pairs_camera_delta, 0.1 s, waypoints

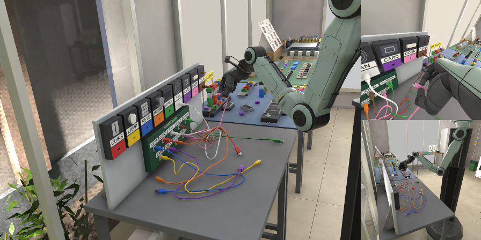R 184 -106 1528, -38 88 29, -8 -34 94, 0, tips 21 42 129, 25 67 131, 8 55 75, -14 52 67. Base. Camera 1550, -8 -93 -36

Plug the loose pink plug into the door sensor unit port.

position x=-25 y=-19 z=+67 rotation rx=+2.0 ry=+19.4 rz=+5.8 grip=+1 thumb thumb_x=+4 thumb_y=+23 thumb_z=-13 index index_x=+4 index_y=-21 index_z=-14 middle middle_x=+0 middle_y=+0 middle_z=-1 ring ring_x=+0 ring_y=+0 ring_z=+0 | base forward=+0 left=+0 turn_left=+0.0
